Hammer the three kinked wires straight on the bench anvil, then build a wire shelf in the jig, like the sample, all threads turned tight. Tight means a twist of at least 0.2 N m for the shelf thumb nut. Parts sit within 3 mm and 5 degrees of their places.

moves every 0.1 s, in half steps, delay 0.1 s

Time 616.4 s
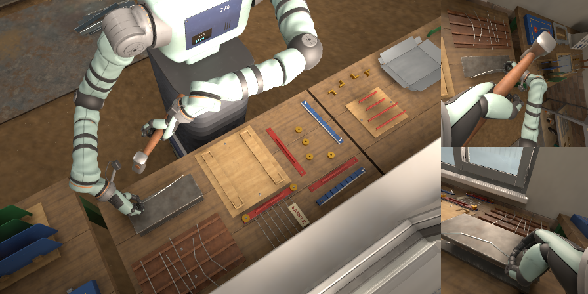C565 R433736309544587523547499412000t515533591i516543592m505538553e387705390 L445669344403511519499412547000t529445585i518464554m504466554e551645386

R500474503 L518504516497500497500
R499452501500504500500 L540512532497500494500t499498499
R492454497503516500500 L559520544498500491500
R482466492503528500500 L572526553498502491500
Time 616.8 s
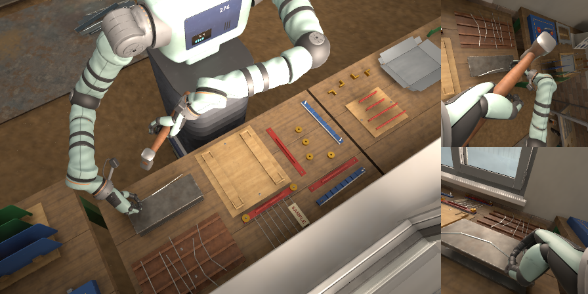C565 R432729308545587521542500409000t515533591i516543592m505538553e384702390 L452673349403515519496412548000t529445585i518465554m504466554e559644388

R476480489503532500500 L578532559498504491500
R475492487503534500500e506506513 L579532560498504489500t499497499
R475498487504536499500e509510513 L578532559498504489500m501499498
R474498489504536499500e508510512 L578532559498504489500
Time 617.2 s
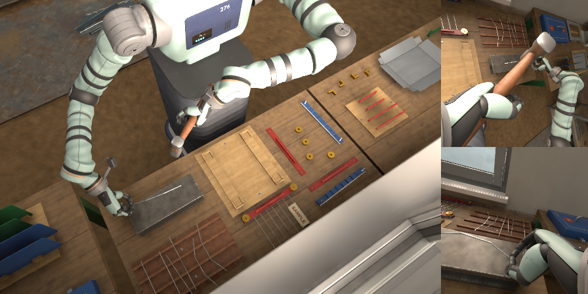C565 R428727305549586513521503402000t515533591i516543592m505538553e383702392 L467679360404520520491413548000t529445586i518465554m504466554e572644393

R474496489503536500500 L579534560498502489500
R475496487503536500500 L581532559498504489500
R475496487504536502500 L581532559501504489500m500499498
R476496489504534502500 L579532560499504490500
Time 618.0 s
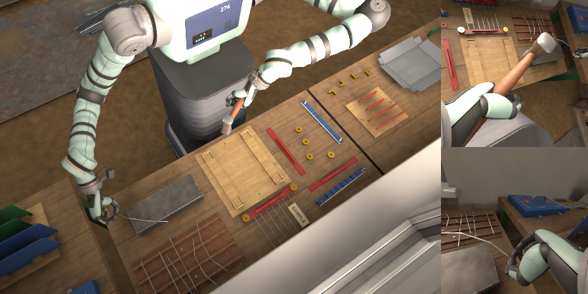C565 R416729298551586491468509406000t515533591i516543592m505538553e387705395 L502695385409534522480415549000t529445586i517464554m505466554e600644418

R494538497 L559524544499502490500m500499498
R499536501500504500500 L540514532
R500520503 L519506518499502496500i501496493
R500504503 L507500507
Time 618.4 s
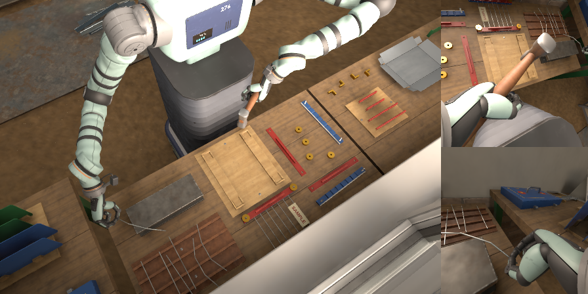C565 R415737297550586488461510409000t515533591i516543592m505538553e392709397 L514701393411539523476416549000t529445586i517464554m505466554e608644432

R499498501
Lm500500497
hold
hold
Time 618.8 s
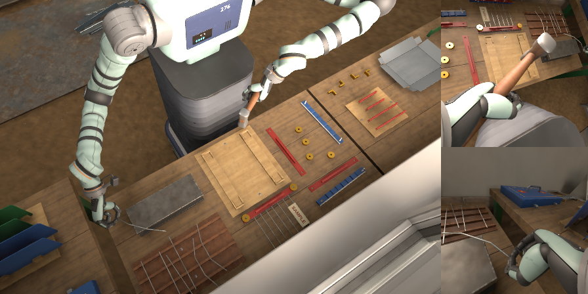C565 R415737297550586488461510409000t515533591i516543592m505538553e392709397 L514701393411539523476416549000t529445586i517464554m504466554e608644432

hold
Lt500497498
L499498501
hold
Rt501519487i504482484 L500496500m500500498
hold
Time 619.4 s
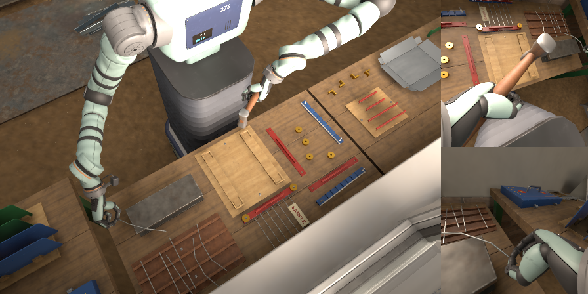C565 R415737297550586488461510409000t515533591i516543592m505538553e392709397 L514701393411539523476416549000t530445586i517464554m504466554e608644432

hold
R503506503500498503500e511506498 Lm500499498
R506514503 Lt499498498
R504510502500500503500
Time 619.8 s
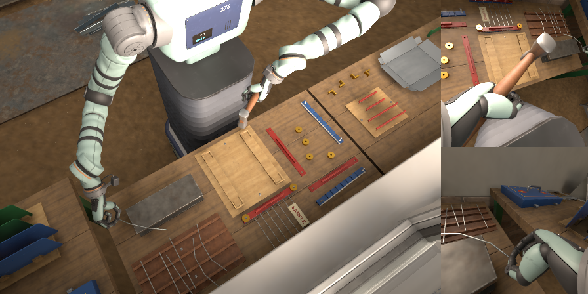C565 R415738297549586488461509408000t515533591i516543592m505538553e393710397 L514701393411539523476416549000t530445586i517464554m504466554e608644432

hold
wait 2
Rt500510494i502490493
Rt500499500i500499500
Ri500501500
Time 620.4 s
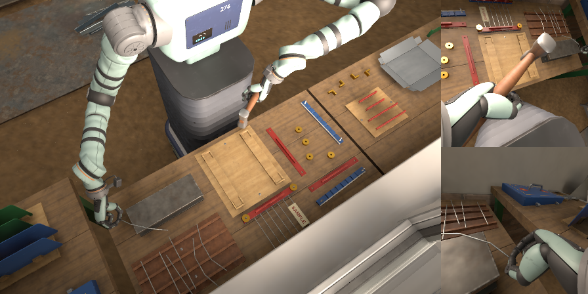C565 R416740297548587488461509408000t515533591i516543592m505538553e394710397 L514701393411539523476416549000t530445585i517464554m504466554e608644432

Rt500498500i500502500
Rt500498500i500503500 Lt499498499
Rt500495500i499507500m500499503
Rt499490500i498512499m500500505
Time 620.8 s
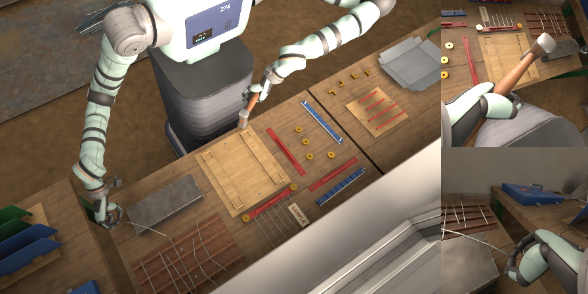C565 R416740297548587488461509408000t515531591i516544592m505538553e394710397 L514701393411539523476416549000t530445585i517464554m504466554e608644432

Rt499492500m500500505
Rt499496499m500500505
Ri500502500m500500504 Lt499498500
R500486503m500500503
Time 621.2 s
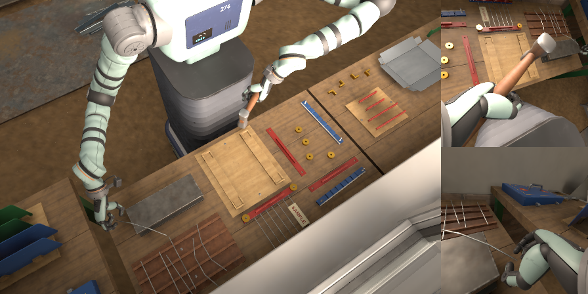C565 R416740297548587488461509408011t514523591i514556592m505537560e394710397 L514701393411539523476416549000t530445585i517464554m504466554e608644432

R500470503m500500502 Lm501499498
R499456501497498500500 Li501496494
R492450500497494500500
R483458499493486501500 Lt499498498
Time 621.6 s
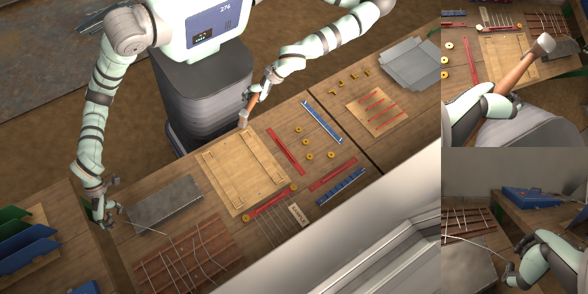C565 R415733297548587488462508408011t514523590i515556592m505537562e390708396 L514701393411539523476416549000t530446586i518464554m505466554e608644432

R476478497489480502500
R479498498489482502500 Lm500500498
R490518498493488501500
R500530500496492501500
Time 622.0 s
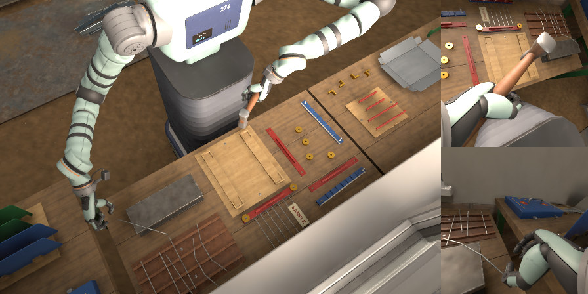C565 R411730296548587488473502404011t514523590i515556592m505537562e387705396 L514701393411539523476416549000t529445586i518464554m505466554e608644432

R506530500 Lt499498499
R506520500
hold
R501498501 Li500496493
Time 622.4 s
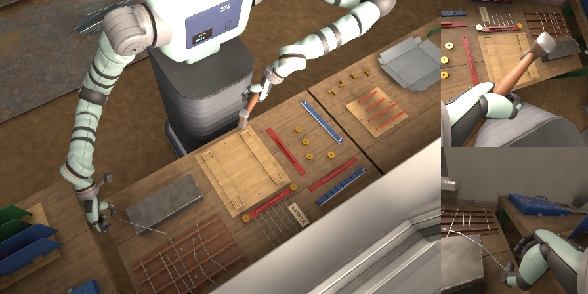C565 R412737295548587488477500403011t514523590i515556592m505537562e389707397 L514701393411539523476416549000t529445585i518464554m505466554e608644432

hold
hold
Lt499497498
hold
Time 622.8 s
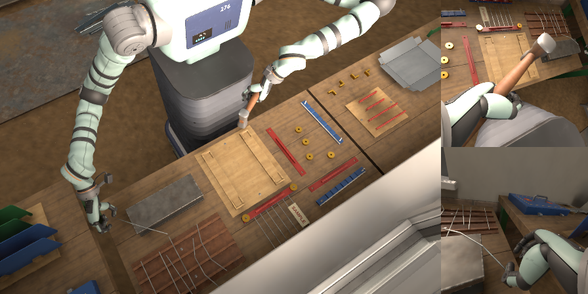C565 R412737295548587488477500403011t514523590i515556592m505537562e389707397 L514701393411539523476416549000t529445585i517464554m505466554e608644432

hold
Lm500499498
hold
Li501496493
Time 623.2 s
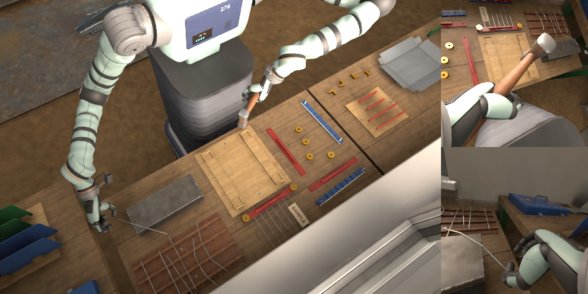C565 R412737295548587488477500403011t514523590i515556592m505537562e389707397 L514701393411539523476416549000t529445585i517464554m505466554e608644432

Lt499498499
hold
hold
hold
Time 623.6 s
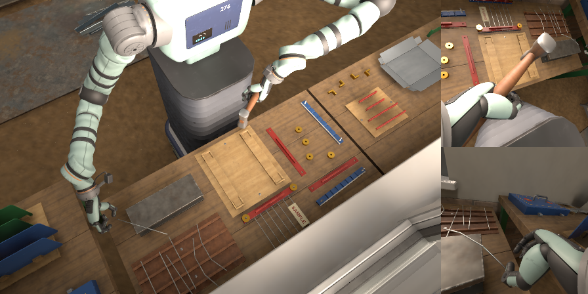C565 R412737295548587488477500403011t514523590i515556592m505537562e389707397 L514701393411539523476416549000t529445585i517464554m505466554e608644432

hold
hold
Lm500500498
hold
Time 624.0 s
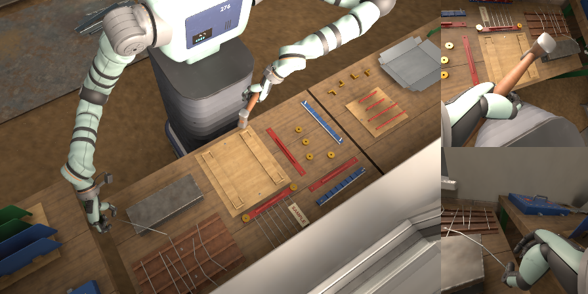C565 R412737295548587488477500403011t514523590i515556592m505537562e389707397 L514701393411539523476416549000t529445585i517464554m505466554e608644432

hold
hold
hold
hold
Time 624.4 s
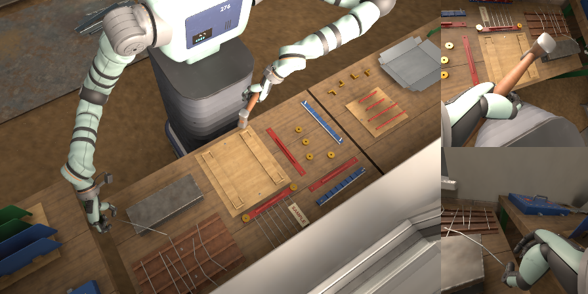C565 R412737295548587488477500403011t514523590i515556592m505537562e389707397 L514701393411539523476416549000t529445585i517464554m504466554e608644432

hold
hold
R511504506499506499500t501501500i500498500
R521512511499512499500t501507498i501493497m500500499
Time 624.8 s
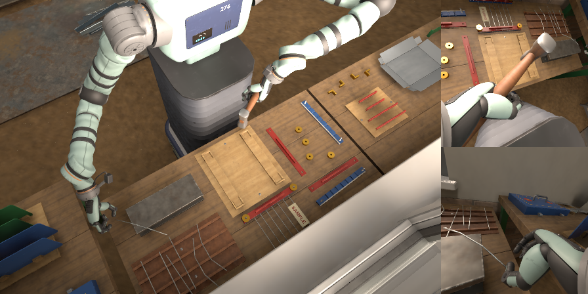C565 R412737295548587488476500403011t514523590i515556592m505537562e390708397 L514701393411539523476416549000t529445585i517464554m504466554e608644432

R521514508t500502499i500498499m500500501
R514514504t501507498i501494498m500500499
R507508502500502500500t500498501i500501501m500500501 Lt500498499
Rt500501500i500498500m500500499
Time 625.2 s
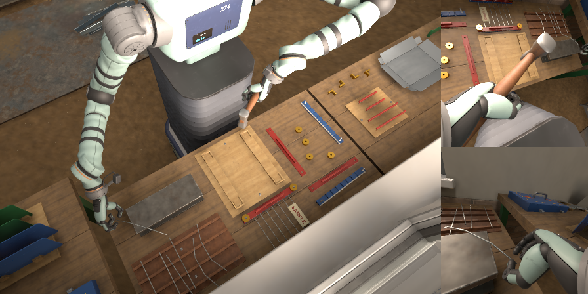C565 R416741296548586485471500404003t515528589i515551590m505537562e394710399 L514701393411539523476416549000t529445585i517464554m504466554e608644432

Rt500497502i499503502m500500501
Rt500498501
Rt500501501i500498501
Rt500505500i501495500
Ri501495500
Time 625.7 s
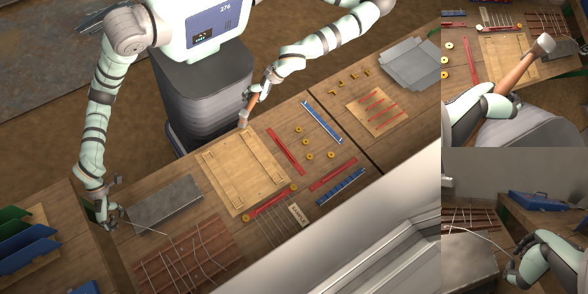C565 R416741296548586485471500404004t515527591i515551592m505537563e394710399 L514701393411539523476416549000t530445586i517464554m504466554e608644432

Rt500504500i501495500
Rt500503500i500495500
Ri500495499
Rt500503500 L499496501
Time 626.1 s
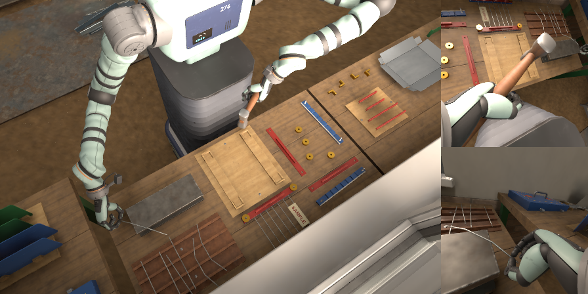C565 R416741296548586485471500404000t515532591i516546592m505537563e394710399 L514701393411539523476416549000t530445586i517464554m504466554e608644432

Rt500504500 L483488491499500501500
Rt500502498i500497498 L463480477500500506500
Rt501509493i502490493m500500498 L444472462501500507500
Rt503515489i504484488m500500497 L431464454501500507500t499497499
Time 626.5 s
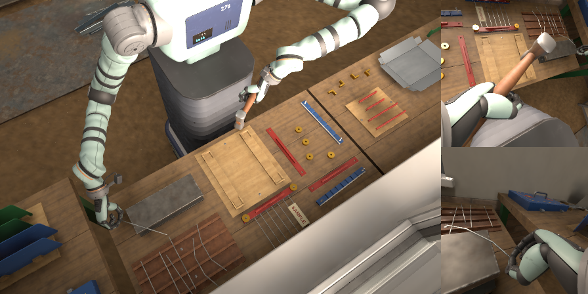C565 R416741296548587485471500404000t515533591i516544592m505537563e394710399 L510699390410537524478415548000t530445586i517464554m504466554e606644427

Rt503518487i504483486 L425460450502500509500
R500494503i504483486m500500497 L423460448502500509500
R500476503 L423460448501498510500
R500456503m500500497 L423460448501498510500
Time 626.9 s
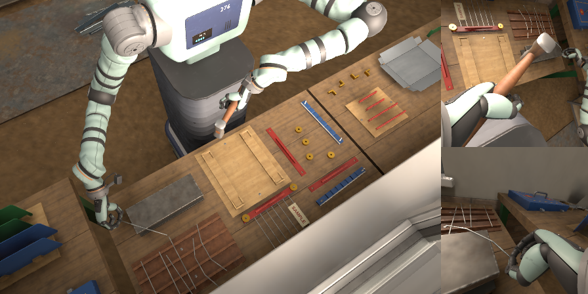C565 R416741296548586485471500404000t515533590i516544591m505537559e394710399 L493692379408531526483412545000t530445586i517464554m504466554e595643411

R504446504500496500500e488492489 L423460448501498510500
R507446507500492500500 L425460447501498510500
R514464512499482501500m500500497 L425460447501498510500
R523484517497470500500 L423460448501498510500
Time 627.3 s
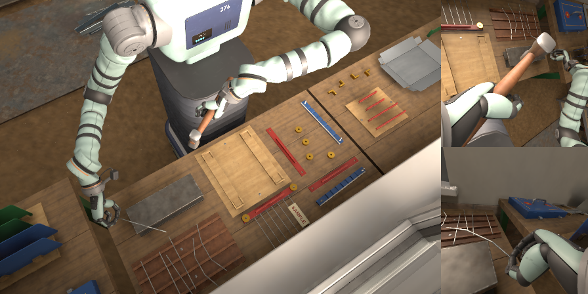C565 R417730297548587487475499403000t515533590i516544592m506537556e389707397 L474682365406522527491410542000t530445586i517464554m504466554e576643395

R529492520497464500500 L423460448501498510500
R530494524497462500500m500501498 L423460448501498510500t498498498
R530494524497462500500 L426462448501498510500
R531496523497462500500 L432464451501498510500
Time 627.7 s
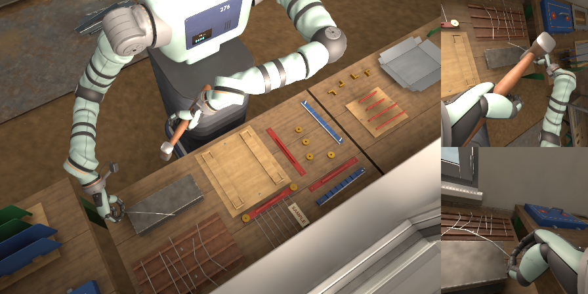C565 R423729302549587499502497400000t515533590i516544592m506537553e384703396 L456675353405514528497408538000t529445586i517464554m504466554e559644388

R530496521497462500500e492492485 L445470463501498507500
R529494523497462500500 L462476475
R529494523497464500500 L484486488497496503500
R527498521497468500500 L497492497
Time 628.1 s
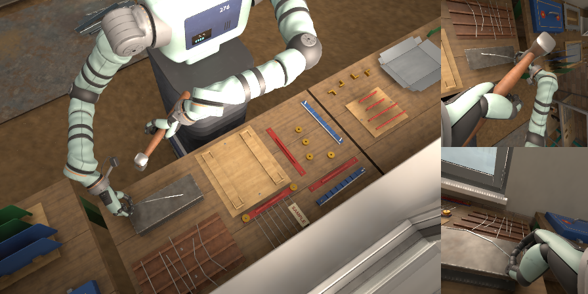C565 R430729306548587511530495405000t515533590i516544592m506538553e382701394 L445669345404510528501407536000t529445585i517464554m504466554e549644385

R519514515499480501500 Lm500499497
R510528508500490500500
R503520503 Lt500498498
hold
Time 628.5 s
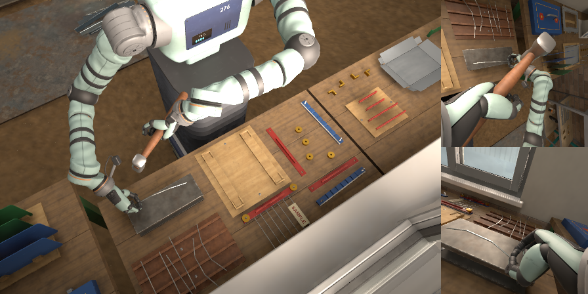C565 R433734309546587517543495410000t515533590i516544592m506538553e384702393 L445669345404509526501407537000t529445585i517464554m504466554e549645385

hold
Lt499498499
hold
hold
R501498501494500497500
